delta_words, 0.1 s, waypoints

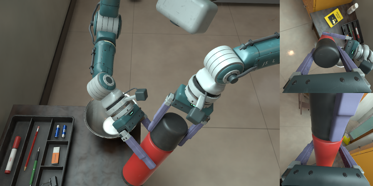R 56 637 276, 64 52 -57, -46 -34 -82, 73. L 76 565 297, -38 91 -16, -89 -32 31, 72. Camera 876, 1 80 60, 100 -2 0

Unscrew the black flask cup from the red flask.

R left 1 up 1 near 1 tipnear 3 cw 7 tipright 1 close 13 L near 1 tipaway 11 ccw 24 tipleft 4 close 12
